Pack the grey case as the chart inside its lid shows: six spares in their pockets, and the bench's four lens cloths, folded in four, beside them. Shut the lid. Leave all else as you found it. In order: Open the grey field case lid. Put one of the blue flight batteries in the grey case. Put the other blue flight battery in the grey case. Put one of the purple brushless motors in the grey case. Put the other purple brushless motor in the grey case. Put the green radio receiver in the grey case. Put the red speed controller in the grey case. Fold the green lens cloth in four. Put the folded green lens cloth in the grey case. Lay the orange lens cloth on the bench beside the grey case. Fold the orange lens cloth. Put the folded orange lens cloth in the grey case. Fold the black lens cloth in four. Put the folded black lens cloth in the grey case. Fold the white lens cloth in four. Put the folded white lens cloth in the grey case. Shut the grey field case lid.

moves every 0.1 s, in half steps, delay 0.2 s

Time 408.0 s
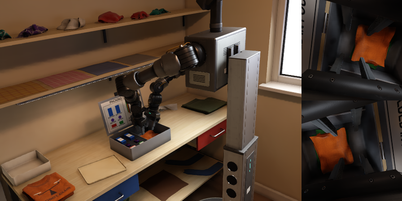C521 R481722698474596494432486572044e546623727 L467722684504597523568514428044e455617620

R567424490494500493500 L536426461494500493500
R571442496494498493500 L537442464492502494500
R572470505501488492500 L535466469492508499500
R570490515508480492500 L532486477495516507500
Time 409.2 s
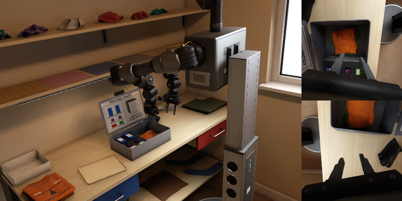C521 R522702707488599502411488544044e560610753 L489700669498599513546513412044e451604622

R549504543509482495500 L529496504497512507500
R522502516 L513500501
L501500498500500500500e501492507
R495500496 Le500494504
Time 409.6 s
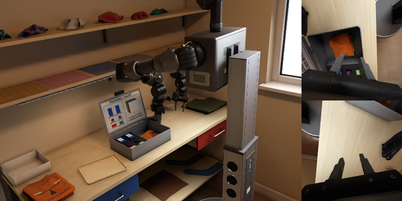C521 R537704719491599510404488526044e569609761 L497699670491599511533513407044e456604633

hold
hold
hold
R503500503 L504500502
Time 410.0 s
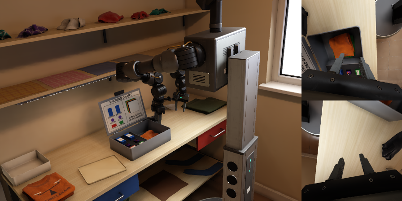C521 R537704719491599510404489526044e569609761 L497699670491599511533513407044e457603633

hold
hold
L500500500
hold
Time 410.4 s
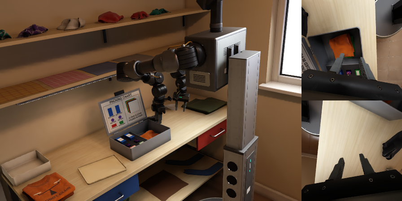C521 R538704720491599510404489526044e569609761 L498699670491599511533513407044e457603634

hold
hold
L500498500
Re496500500 Le498500504
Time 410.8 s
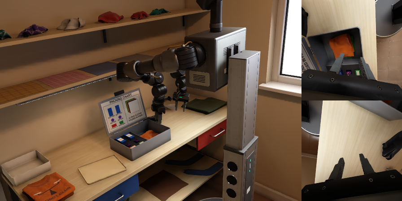C521 R538704719491599510404489526044e569609761 L498699670491599511533513407044e457603634

R500498500e493502501 Le498502504
Re495504502 Le497504503
Re494506504 Le497504503
Re494508504 Le496506505
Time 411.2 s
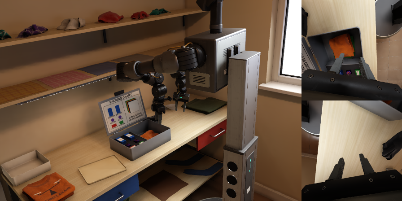C521 R538704719491599510404489526044e568609761 L498699670491599511533513407044e457603634

Re492508503 Le496506505
Re492508503 Le496506505
Re492510503 Le498506506
Re492510503 L500498500e498506506
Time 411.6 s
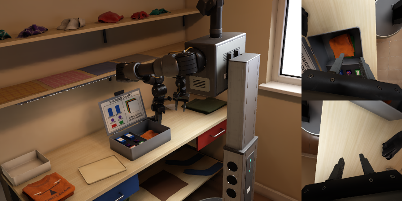C521 R538704720491599510404489526044e567610762 L497698670491599511533513407044e456604635

Re492510503 Le496506505
Re492510503 Le497508503
Re492508503 Le498506504
Re493508501 Le498506504
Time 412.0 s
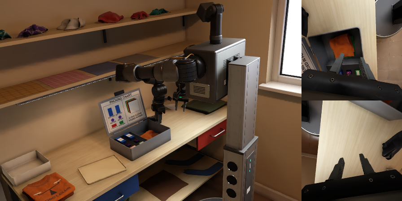C521 R538704719491599510404489526044e566612763 L498698670491599511533513407044e455606636

Re495508502 Le499506502
Re496506500 Le498504499
Re497506501 Le500504500
Re497506501 Le498504499
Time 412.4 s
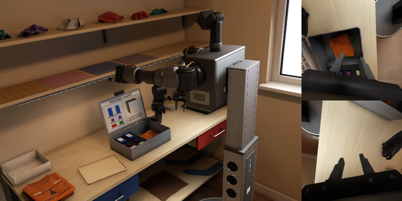C521 R538704719491599510404489526044e565614764 L497698670491599511533513407044e455607637

Re498506499 L501502498e500506500
R500500500e498506499 Le501504498
R500502500e498506499 Le501506498
hold
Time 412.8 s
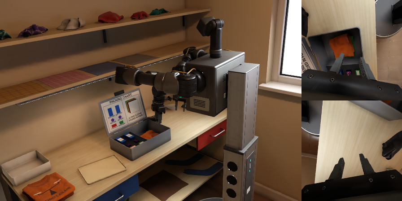C521 R538703719491599510404489526044e565615764 L498698670491599511533513407044e454608636

Re500502500 Le501502498
L500502500
hold
hold
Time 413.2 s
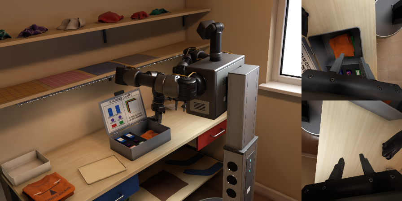C521 R537703719491599510404489526044e565616764 L497698670491599511533513407044e455609636

hold
hold
R486514512490510502488e522504514
R471524522481522505500e545506528
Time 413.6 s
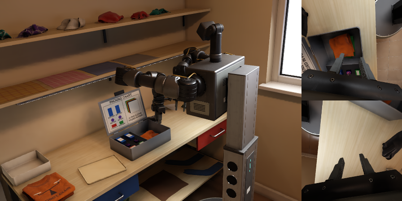C521 R538704719491599510404489526044e565616764 L497699670491599511533513407044e454609636

R461528531475526507500e553508534
R456526531475526509500e554518527
R450524531475526509500
R446524529475526507500
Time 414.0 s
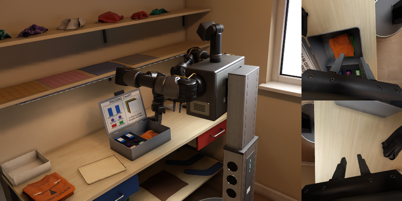C521 R531708724489599499409490541032e572617769 L498698670491599511533513407044e455609636

R443524528477524508500
R441522527476526510500
R440520529475526509500
R437520530477524508500
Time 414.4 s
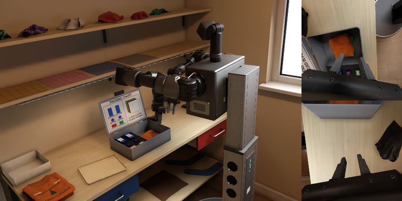C521 R520713730482597484419495558032e579624772 L497699670491599511533513407044e454609636

R433518530487514505500
R428516532
R420514534e437500469
R415516531
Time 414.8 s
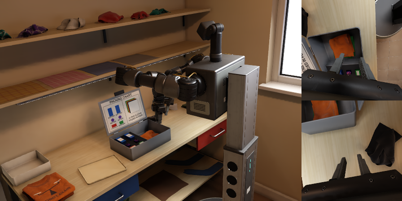C521 R506717736476593474427500569032e579630772 L498699670491599511533513407044e455609636

R412514528
R414518524
R414522518
R417528510
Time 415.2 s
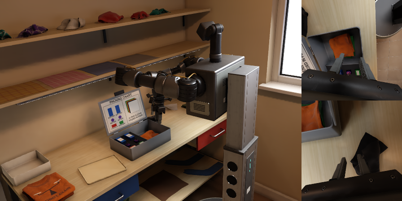C521 R488720742476593474427500568032e565631763 L497699670491599511533513407044e455609636

R428536502500502500500
R435542494e416542381
R451530492e439538398
R474510495e473520447
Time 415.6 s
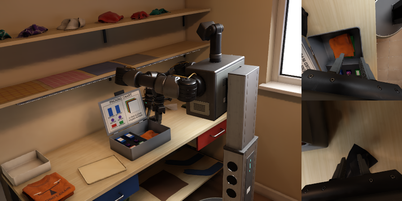C521 R472727744476593473428501569032e546636745 L497699670491599511533513407044e455609636

R493502501502500501500e494504489
hold
hold
R492518494500502500497 L500500500
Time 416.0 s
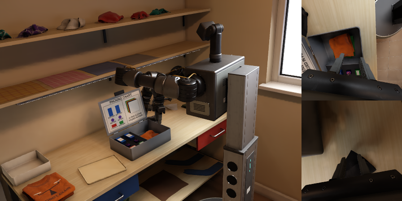C521 R467729743476593474427500569032e539641731 L497699670491599511533513407044e455609636

R482534486
R489538485
R497530497502498501500e506526492
R503522503e508514506
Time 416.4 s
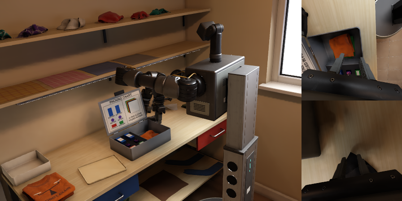C521 R465734742476593474428501569029e537646726 L498699670491599511533513407044e455609636

R505516504e507510505
R501508503e504502506
R502506501500500500496e503498508
R500506500e502500505
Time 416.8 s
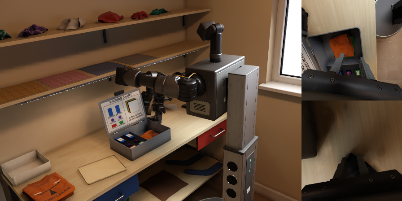C521 R466738742475593474427500569029e538650725 L498698670491599511533513407044e455609636

Re500502500
R501506498
hold
hold
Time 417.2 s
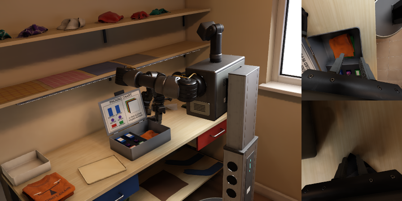C521 R465738742475593474427500569025e539649726 L498699670491599511533513407044e455609636

R503506499500500500495
hold
hold
R502506501
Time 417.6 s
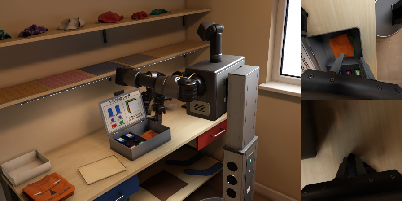C521 R465738742475593474427500569020e539649727 L498699670491599511533513407044e455609636

R502506501500500500496
hold
R501506498
hold
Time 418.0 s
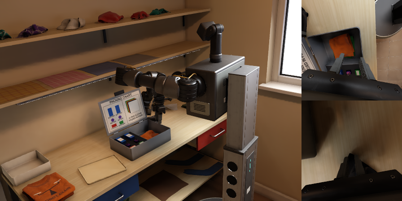C521 R465738742475593474427499569017e539649727 L498699670491599511533513407044e455609636

R503506499499500497495
hold
hold
hold
R503506499500502500497
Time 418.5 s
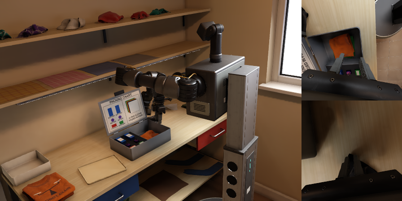C521 R465738742476593474427500568012e539650726 L498699670491599511533513407044e455609636

R503506499500502500497
R501506498500500500500
hold
hold
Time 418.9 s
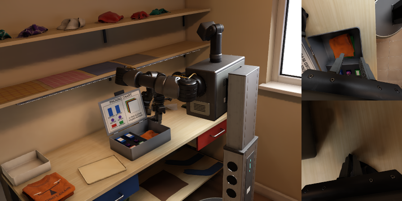C521 R465738742475593474428500569008e539649726 L498699670491599511533513407044e455609636

hold
R503506499500500500495
hold
hold
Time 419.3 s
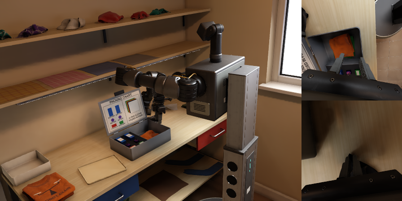C521 R465738742475593474428500569002e539650726 L498699670491599511533513407044e455609636

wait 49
R501498498499500497516
R499490497499500497534
R497476497500500500500
R501462498
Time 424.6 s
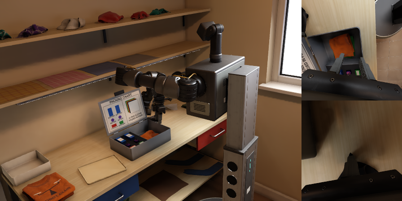C521 R465737742476593474428500569000e539649726 L498699670491599511533513407044e455609636

R504458502
R506462502
R502478501
R500490500
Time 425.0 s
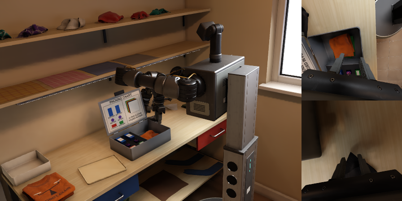C521 R465731742475593474428500569034e539641732 L498699670491599511533513407044e455609636

R501500498
hold
hold
hold
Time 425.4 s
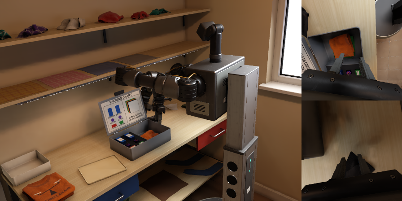C521 R465728742476593474428500569034e539637734 L497699670491599511533513407044e455609636

Re500500504 L500498500e500498500
Re502500510 Le501500498
R500498500e504500515 Le502502496
Re506500518 Le502502494
Re506502518 Le502502494
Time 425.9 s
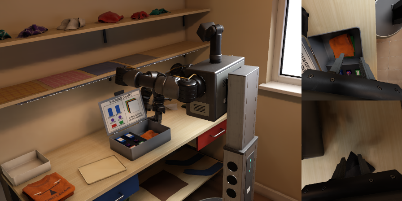C521 R466728742476593474428500569034e539637735 L497698670491599511533513407044e455609636

Re506502518 Le501504492
Re504504515 Le501506492
Re505506513 Le503506493
R500500500e504506510 L500500500e503504493
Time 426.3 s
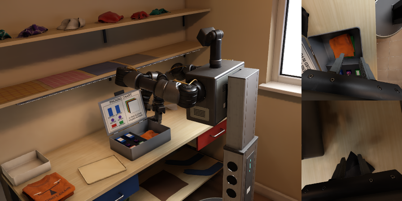C521 R466728742476594474428500569034e540638739 L498698670491599511533513407044e455610634

Re503506508 Le503504493
hold
R500500500e501504503 Le501504498
hold
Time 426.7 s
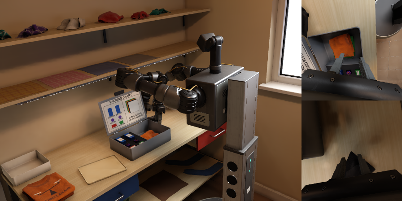C521 R466728742476594474428500569034e541639741 L497699670491599511533513407044e456611633

hold
hold
hold
hold
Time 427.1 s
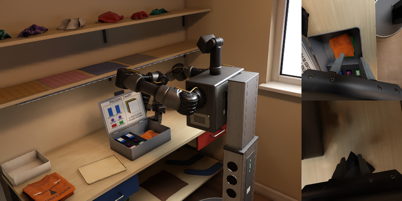C521 R465728742476593474428500569034e542639741 L498698670491599511533513407044e456611632

R504506502508500491500
R507510505519500482500
R505512504522498479500e458518426
R505508504521500481500e459528424
R504506502514500487500e475520446
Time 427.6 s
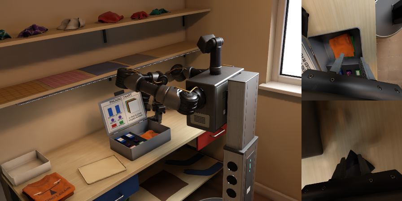C521 R466729743481596480427500569034e538640736 L498698670491599511533513407044e456612632

R502500501
hold
hold
hold
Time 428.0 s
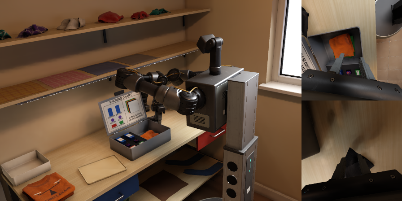C521 R467731743491599490427500569034e533643726 L497699670491599511533513407044e456612632

hold
hold
R499500497
hold
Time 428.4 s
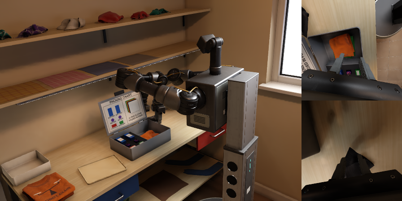C521 R467731743491599490427500569034e533643726 L497699670491599511533513407044e456612632

hold
hold
R500516500
R500530500
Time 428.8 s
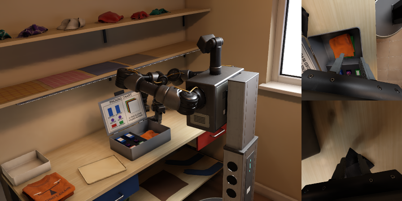C521 R467731743490599490427500569034e533643725 L498699670491599511533513407044e456612632

R500534500
R499526502
R502522501
R502514501
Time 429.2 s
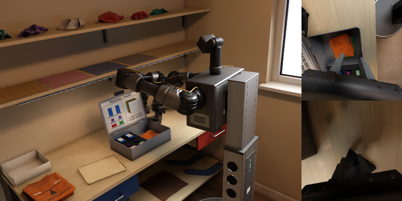C521 R467735743491599490427500569034e532648723 L498699670491599511533513407044e456612632

R502508501
R502504501500500500494
hold
R500504500
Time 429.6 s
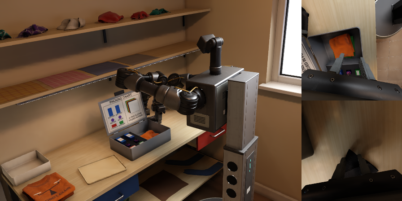C521 R467738743490599490427500569034e533651723 L498698670491599511533513407044e456612632

hold
hold
hold
R501504498500500500495
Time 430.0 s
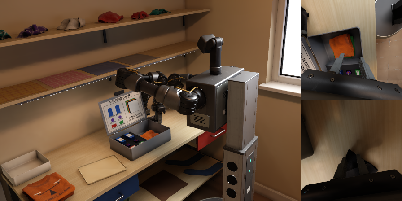C521 R467738743490599490427500569028e533651723 L498698670491599511533513407044e456612632

hold
R502504501
hold
R500504500498500499494
